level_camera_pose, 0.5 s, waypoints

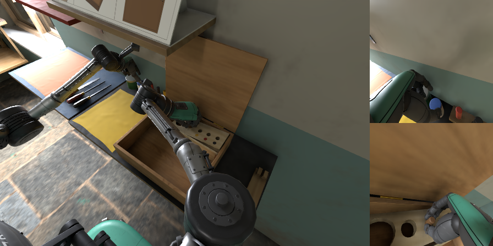R 31 498 394, 21 98 3, 92 -21 32, 7, tips 15 34 124, 24 54 125, 7 57 124, -10 43 56, -22 41 51. L -192 481 645, 37 92 14, 26 4 -96, 26, tips 15 -18 125, 15 -75 125, 6 -44 75, -10 -40 66, -21 -39 59. Base. Camera 566, 2 78 62, 100 -3 0
R508624349521598503592479532007t500500500i500500500m500500500r500500500l500500500 L452620411537592514526504404026t500500500i500500500m500500500r500500500l500500500 B500500500

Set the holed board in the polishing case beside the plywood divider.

R508620348521598502592479532000t500516494i499495498m499490496 L452620411536592514526504404026m500500499l500500501
